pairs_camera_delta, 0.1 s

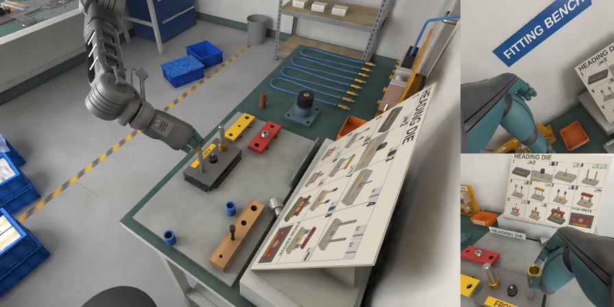R -93 -33 688, 30 27 91, 83 41 -39, 10, tips 15 30 124, 15 65 125, 6 45 63, -10 42 56. L 325 -402 573, 3 67 74, -83 -39 39, 96, tips 15 12 123, 21 -106 124, 4 -106 125, -13 -107 122. Camera 658, -3 -67 -74

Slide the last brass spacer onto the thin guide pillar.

R: position x=+3 y=-1 z=+5 grip=-10 thumb thumb_x=+2 thumb_y=+18 thumb_z=-6 index index_x=+3 index_y=-18 index_z=-6 middle middle_x=+0 middle_y=+0 middle_z=+0 ring ring_x=+0 ring_y=+0 ring_z=+0 | L: position x=+0 y=+0 z=+0
